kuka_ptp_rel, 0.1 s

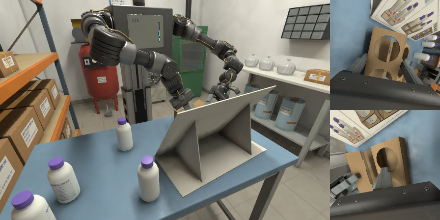R joints 80 10 -110 100 -41 -26 2, 489 45 916, 25 43 -87, -15 -87 -47, 0. L joints 48 49 -69 101 -43 -1 -58, 507 179 911, 21 -69 -69, -12 -72 68, 91. Torso joints 837. Base. Camera 1018 -436 1294, -76 47 -45, 53 85 -1

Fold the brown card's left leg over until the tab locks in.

R: GRIP(0.1)
L: GRIP(84.7)
